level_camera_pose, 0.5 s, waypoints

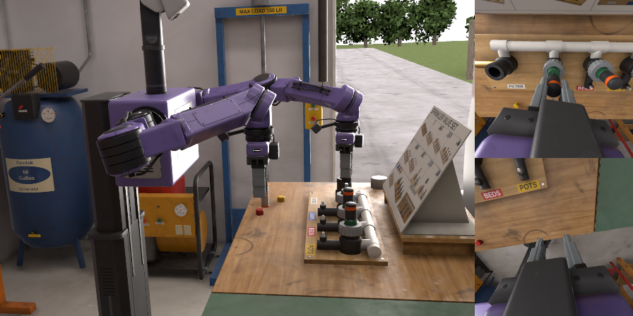R 41 369 1213, 0 100 0, -15 0 -99, 39. L 302 409 1486, 0 100 0, -33 0 -95, 27. Base. Camera 553, -1 23 97, 100 4 0
R510592553500600500485500401039 L576602621500600500467500405027 B500500500

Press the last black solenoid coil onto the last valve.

L576605621500600500467500405017
